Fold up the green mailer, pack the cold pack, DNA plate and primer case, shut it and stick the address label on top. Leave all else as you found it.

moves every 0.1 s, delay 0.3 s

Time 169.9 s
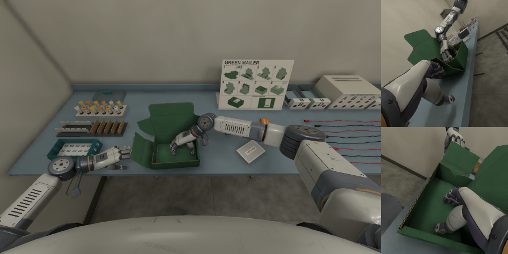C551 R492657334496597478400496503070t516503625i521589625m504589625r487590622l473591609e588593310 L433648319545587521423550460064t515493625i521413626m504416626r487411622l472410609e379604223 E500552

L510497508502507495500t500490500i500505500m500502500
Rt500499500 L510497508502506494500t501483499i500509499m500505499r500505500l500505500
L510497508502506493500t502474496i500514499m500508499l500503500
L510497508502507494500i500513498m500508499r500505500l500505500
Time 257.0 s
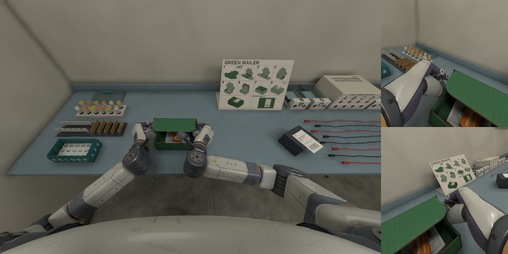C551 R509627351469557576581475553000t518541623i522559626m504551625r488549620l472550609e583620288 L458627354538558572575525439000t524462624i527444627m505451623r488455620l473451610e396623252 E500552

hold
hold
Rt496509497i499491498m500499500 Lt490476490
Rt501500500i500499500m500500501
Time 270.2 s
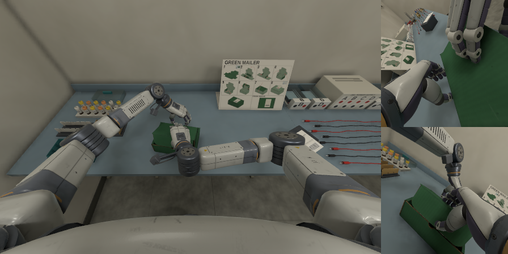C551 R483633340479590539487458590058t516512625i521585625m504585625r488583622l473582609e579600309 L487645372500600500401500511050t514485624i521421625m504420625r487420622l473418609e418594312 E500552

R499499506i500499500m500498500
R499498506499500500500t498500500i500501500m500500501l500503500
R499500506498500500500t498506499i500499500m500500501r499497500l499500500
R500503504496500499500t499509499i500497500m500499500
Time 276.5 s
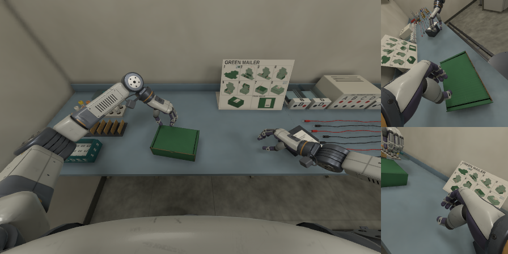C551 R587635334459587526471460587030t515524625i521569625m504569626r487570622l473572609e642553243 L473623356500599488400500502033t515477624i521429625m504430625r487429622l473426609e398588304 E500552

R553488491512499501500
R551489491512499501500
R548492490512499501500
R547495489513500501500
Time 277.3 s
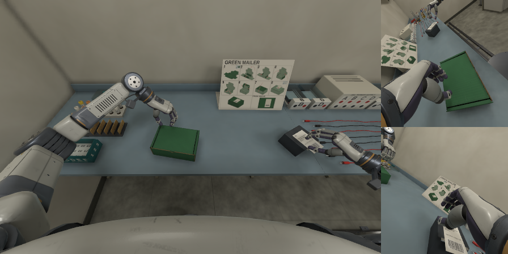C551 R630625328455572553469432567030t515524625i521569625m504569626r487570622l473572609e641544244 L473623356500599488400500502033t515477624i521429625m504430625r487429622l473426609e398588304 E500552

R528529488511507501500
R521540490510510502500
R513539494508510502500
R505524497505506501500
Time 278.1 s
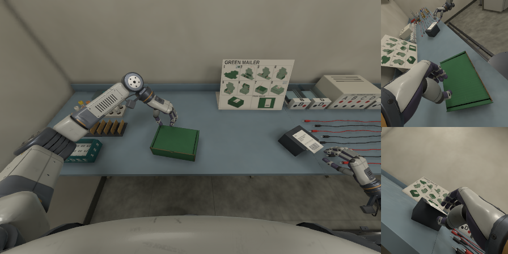C551 R655641320465550579480414546030t515524625i521569625m504569626r487569622l473572609e638578241 L473623356500599488400500502033t515477624i521429625m504430625r487429622l473426609e397588304 E500552

R494501514 L500500500
R491501518500501500500
R491501518
R492501518
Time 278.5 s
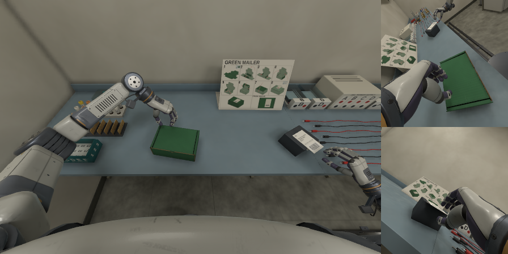C551 R656641320466550580480413546030t515524625i521569625m504569626r487569622l473572609e638579241 L473623356500599488400500502033t515477624i521429625m504430625r487429622l473426609e398588304 E500552

R493501517
R496501510
hold
R500500500
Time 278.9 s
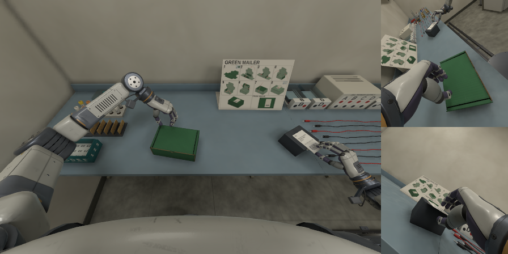C551 R652642328467550580481413546030t515524625i521569625m504569626r487569622l473572609e638580243 L473623356500599488400500502033t515477624i521429625m504430625r487429622l473426609e398588304 E500552

Rt500507500i500495500m500494500r500494500l500495500
hold
Rt500507500i500495500m500494500r500494500l500495500
Rt500506500i500495500m500494500r500494500l500495500
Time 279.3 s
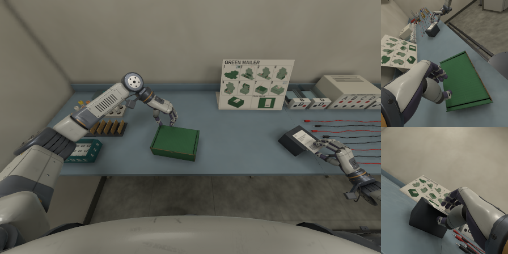C551 R651642331467550580481413546030t515524625i521569625m504569626r487569622l473572609e637581243 L473623356500599488400500502033t515477624i521429625m504430625r487429622l473426609e398588304 E500552

Rt500506500i500495500m500494500r500494500l500495500
Rt500506500i500494500m500494500r500494500l500495500
Rt500506500i500494500m500494500r500494499l500495500
Rt500506500i500494500m500494500r500494499l500495500
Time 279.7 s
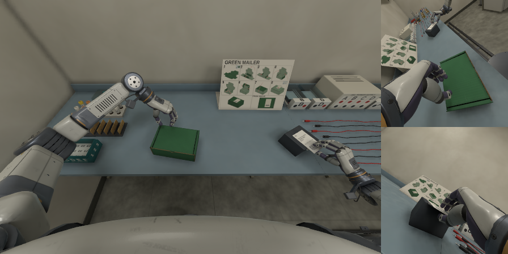C551 R651642331467550580481413546013t515533625i521562626m504561626r487561622l473565609e637581243 L473623356500599488400500502033t515477624i521429625m504430625r487429622l473426609e398588304 E500552

R500498500t500506499i500494499m500494499r500494500l500494500
R500491499t500504499i500496500m500498499r500494500l500493500
R501482498t500509497i500496499m500497498r501497500l500493500
R502477497t501515494i499494497m500496497r501496499
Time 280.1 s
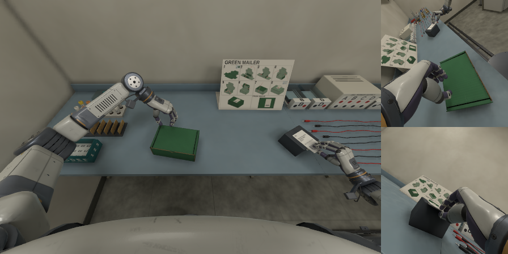C551 R651642331467550580481413546002t515539625i521556626m504555627r487554621l473559609e637581243 L473623356500599488400500502033t515477624i521429625m504430625r487429622l473426609e398588304 E500552

R502475496t502519493i499492496m500496498r501497499
R502475496t502516493
R502476496t502515494i500490496m501495498l500499500
R502477495
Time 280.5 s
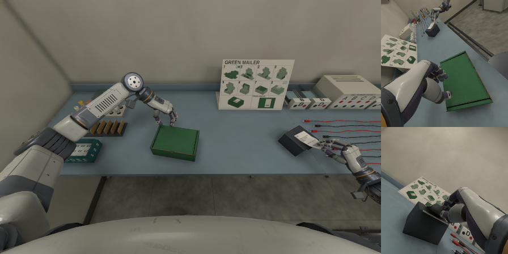C551 R651636330467550580481413546000t515542624i521554626m504553625r488550622l473551610e639574242 L473623356500599488400500502033t515477624i521429625m504430625r487429622l473426609e398588304 E500552

R502478495
R501485497
hold
hold
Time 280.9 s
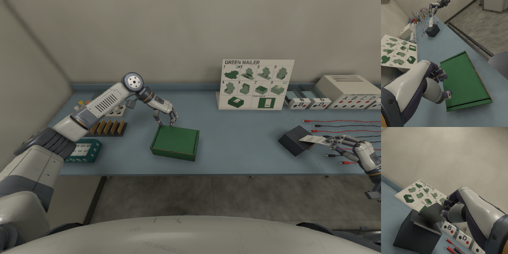C551 R652624328467550580481413546000t516543624i522554625m504554626r488548621l473550610e641562242 L473623356500599488400500502033t515477624i521429625m504430625r487429622l473426609e398588304 E500552

hold
hold
R478498515500503500500
R456496530500506500500
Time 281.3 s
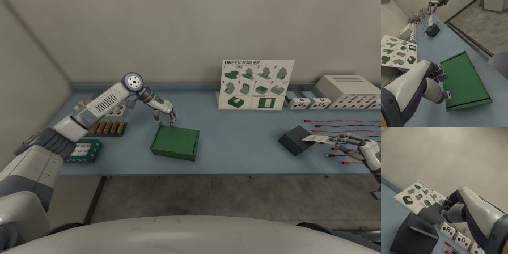C551 R652622327467550580481413546000t516543624i522554625m504554626r488548621l473550609e642558242 L473623356500599488400500502033t515477624i521429625m504430625r487429622l473426609e398588304 E500552

R445494537500507500500
R444493537500507500500
R444494536500507500500
R444494536500507500500
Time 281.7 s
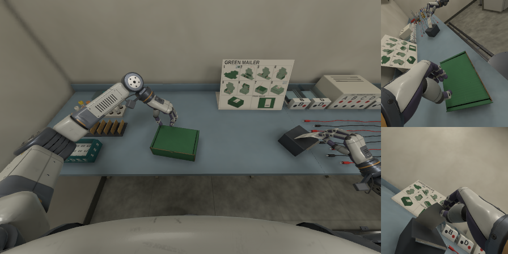C551 R641621336471550582483413547000t516543624i522554625m504554626r488548621l473550609e642555243 L473623356500599488400500502033t515477624i521429625m504430625r487429622l473426609e397588304 E500552

R442495533500507500500
R440495528500508500500
R436495521500508500500
R435495515500508500500
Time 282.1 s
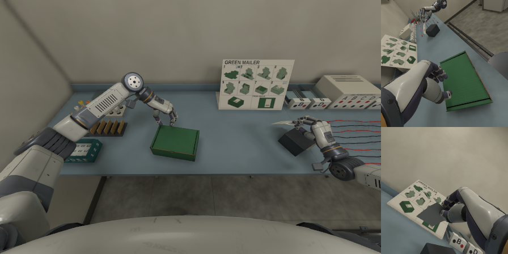C551 R619619351480550584488413548000t516543624i522554625m504554626r488548621l473550609e642558243 L473623356500599488400500502033t515477624i521429625m504430625r487429622l473426609e398588304 E500552

R433497508500508500500
R434497503500507500500
R433497501500507499500
R433498500500508499500i498489495
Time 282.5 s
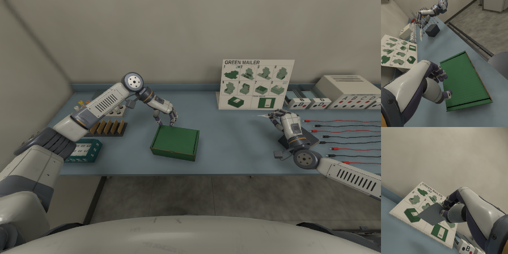C551 R596617359488550586494413550000t516543624i522554625m504554626r488548621l473550609e639574244 L473623356500599488400500502033t515477624i521429625m504430625r487429622l473426609e398588304 E500552

R432498499500508500500
R433498499500508500500
R434498497501507499500
R434498494501507499500
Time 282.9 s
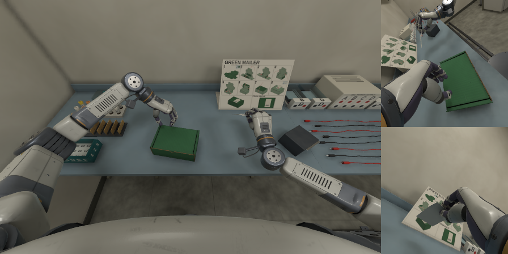C551 R565616360499550586500414550000t516543624i521554625m504554626r488548621l473550609e629598249 L473623356500599488400500502033t515477624i521429625m504430625r487429622l473426609e398588304 E500552

R433499490500508500500
R434499487500508500500
R434500483500508500500
R436500481500507500500e430521507
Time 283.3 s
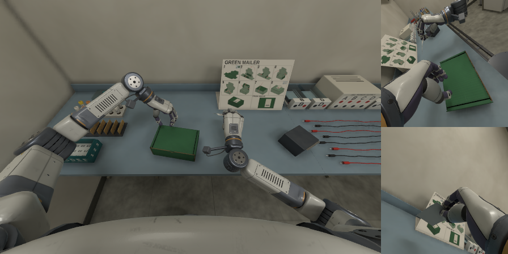C551 R538615359509550586505413549000t515543624i520554625m504554626r488548621l473550609e606620259 L473623356500599488400500502033t515477624i521429625m504430625r487429622l473426609e398588304 E500552

R436500480500508500500e430514504
R438502480500508500500e431509501
R442511481500507500500e437505497
R451520483500505500500e453500501
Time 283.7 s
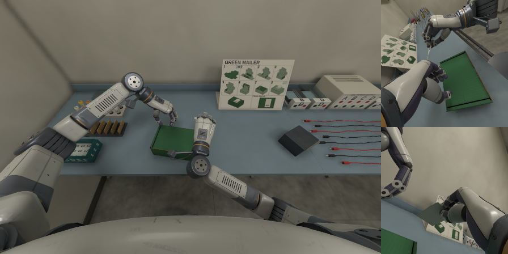C551 R515615353517550585510413549000t515543624i520554625m504554626r488548621l473550609e577633263 L473623356500599488400500502033t515477624i521429625m504430625r487429622l473426609e398588304 E500552

R471524488500503500500e478497506
R489524491e496498504 L503500500
R498524490e503501496 L512503498
R499523486e502503490 L522505495
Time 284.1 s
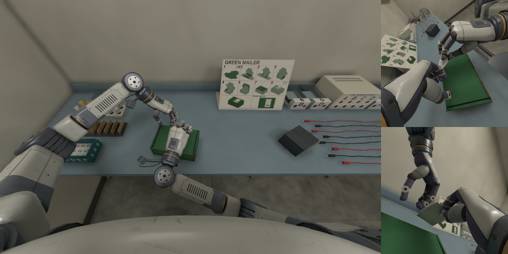C551 R490620344527549583515413547000t515543624i520554625m504554626r488548621l473550609e552635264 L473623356500599488400500502033t515477624i521429625m504430625r487429622l473426609e398588304 E500552

R498523486e502503489 L527506493
R499523490e501502492 L528506494
R499515495 L528506494
L526507495
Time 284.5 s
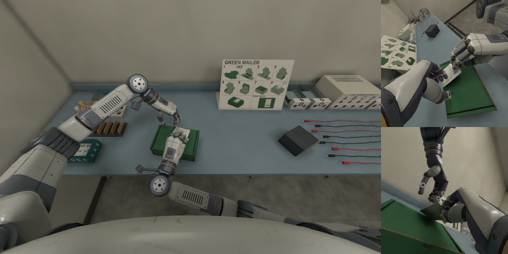C551 R488629340527549583515413547000t515543624i520554625m504554626r488548621l473550609e550636263 L477624355500599488400500502033t515477624i521429625m504430625r487429622l473426609e400589305 E500552

R500501500t502514495 L517512496500499500500
L506518498
L499520500
L499520500
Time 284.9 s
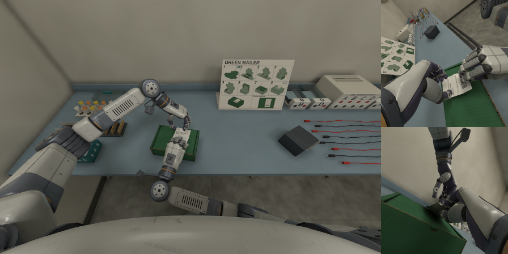C551 R488635337527549583515413547000t515543624i520554625m504554626r488548621l473550609e551636260 L490628352500599488400500502033t515477624i521429625m504430625r487429622l473426609e406592307 E500552

L500518500
L500514500
L500511500
L500510500
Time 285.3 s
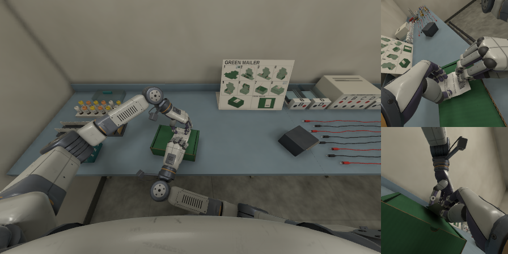C551 R488635338527550583515413547000t515543624i520554625m504553626r488548621l473550609e551636260 L490636351500599488400500502033t515477624i521429625m504430625r487429622l473426609e407595306 E500552

L500510500m500499500
hold
L499509499
Lt499495500i500502500m500501501
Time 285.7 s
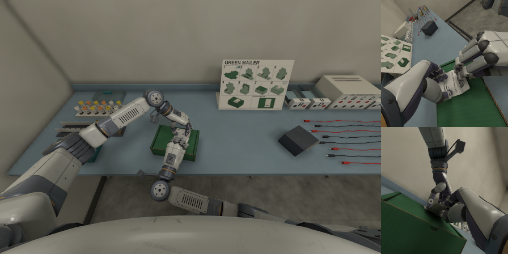C551 R488636338527550582515413547000t515542625i520553625m504554626r488548621l473550609e551636261 L490639352500599488400500502033t516478624i521429625m504430625r487429622l473426609e408597306 E500552

Lt499491499i500505499m500502500
Rt501508497i500495498m500497498 Lt499490499
Rt500501500i500501500m500499500 Lt499492499
Rt500498500i500502500m500502500r500502500l500502500 Lt500497500i500499500m500499500
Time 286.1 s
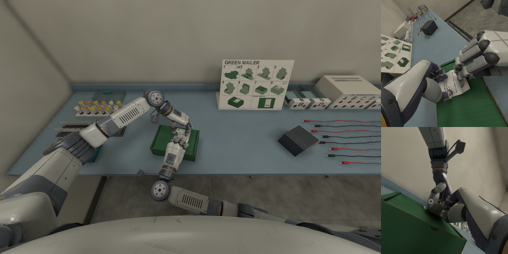C551 R488635338527550583515413547000t515542625i520552625m504554626r488548621l473550609e551636261 L490639352499599488400499502033t517478624i521430625m504430625r487429622l473426609e408597306 E500552

Rt500496500i500504500m500505500r500505500l500505500 Lt501500501i500498501
Rt500489499i500511500m500511499r500512500l500515501 Lt501502501i500497501m500498501
Rt500489499i500509501r500515501l500513500 Lt500503500
Rt500491498m500506500l500507500 Lt500503500
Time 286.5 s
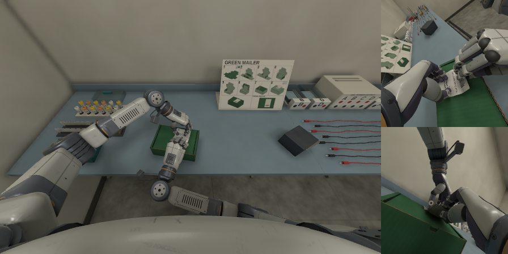C551 R488635338527549583515413547000t515539625i520553625m504554626r488548621l473550609e551636261 L490639352499599488400500502023t515471623i521434624m504432624r487429621l473426609e408597306 E500552

Rl500505499 Lt500503500i500499500m500497501
Ri501501500 Lt500503501
Rt501501499
Rt501502500m500499500 Lt500504501i500499500
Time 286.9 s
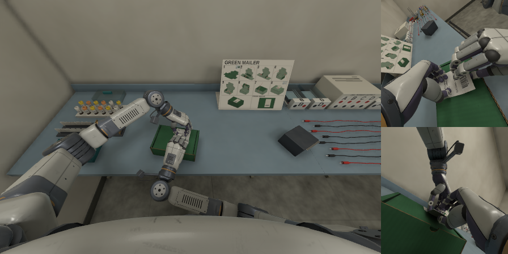C551 R488635338527549583515413547022t515527624i520563625m504565625r488563622l473564610e551636261 L490639352500599489400500502025t515472623i521431625m504433624r487430621l473426609e408597306 E500552

Rt501503500
Rt501504500
Rt501504500
Rt501504500
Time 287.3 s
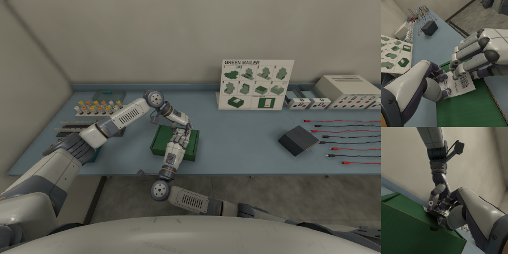C551 R488635338527549583515413547025t515525624i521564625m504565626r488564622l473567609e551636261 L490639352500599489400501501026t515472623i521430625m504433624r487430621l473426609e407597305 E500552

R499500499t500504500
R498500493
R497499486t500503500
R496498481
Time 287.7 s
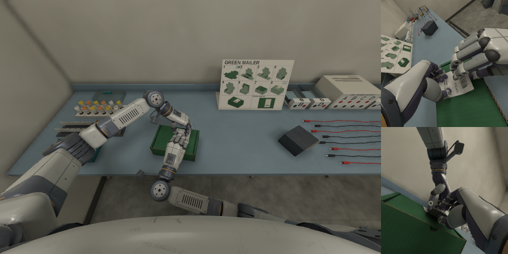C551 R488635338527549583515413547021t515528624i521564625m504564626r488564622l473567609e551636261 L490639352500599489400501501026t515473623i521430625m504433624r487430621l473426609e407597305 E500552

R496497479
R497496476
R503496478499500500500t499500500e505503490
R518494487496500501500t499499500e519503492
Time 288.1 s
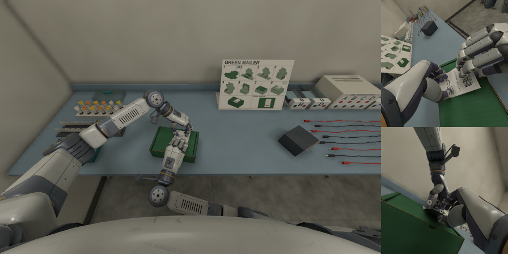C551 R487635333527549583515413547019t516530625i521564625m504564626r488564622l473567609e550637258 L490639352500599488400500502029t517475624i521430625m504433623r488430621l473426609e407597305 E500552

R532491497493500502500t500498500e529502494
R534492509488499503500
R527496518484499504500t500499500 L499505501
R522498523482499505500 L499498501
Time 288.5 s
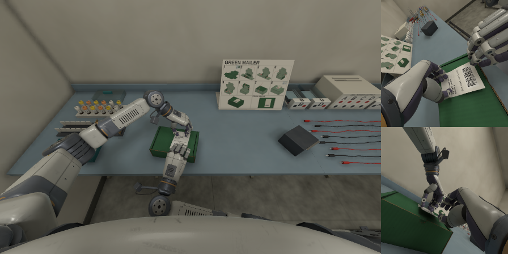C551 R489633325526551582516414549018t515531624i521564625m504564626r488564622l473567609e554638254 L491639352501599489400501502029t516475624i521430625m504432623r487430621l473426609e408597306 E500552

R520499523482499506500 L499490501
R518506521484499505500 L500485501t500501500m500497501
R516513517487499504500 L500486497t500501500
R510517510492499502500 L497492484
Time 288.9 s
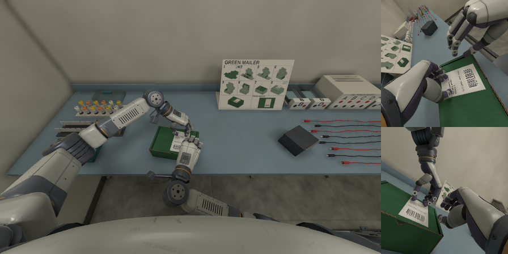C551 R501631330522569569520427566020t515529624i521564625m504564626r488564622l473567609e562638253 L490639352500599488400500502030t515476624i521430625m504432624r487429622l473426609e407597306 E500552

R503517503 L494498473
R500512500 L495504478
L498508491
L500511500
